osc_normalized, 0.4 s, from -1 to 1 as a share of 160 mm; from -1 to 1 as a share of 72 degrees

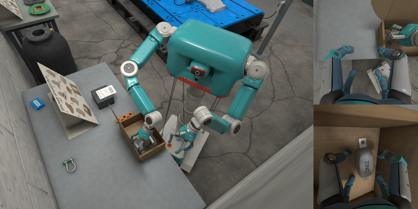R 551 -107 881, 36 -17 -92, 27 -92 28, 81, tips 0 -49 122, 43 0 123, 0 45 123, -48 0 123. L 519 100 1038, 43 -24 -87, 21 -91 36, 73, tips 0 43 123, 44 0 123, 0 -43 123, -43 0 123. Base. Camera 965 198 1953, -53 -28 -80, -52 85 5

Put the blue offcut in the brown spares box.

[-0.005, 0.004, 0.006, 0.000, 0.000, 0.000, -0.42, 0.000, 0.000, 0.000, 0.017, 0.000, 0.001, 0.000, 0.016, 0.001, 0.000, 0.000, 0.000, 0.000, 0.000, 0.000, 0.000, 0.000, 0.000, -0.16, 0.000, 0.000, 0.000, 0.000, 0.000, 0.000, 0.000, 0.000, 0.000, 0.000, 0.000, 0.000, 0.000, 0.000, 0.000]
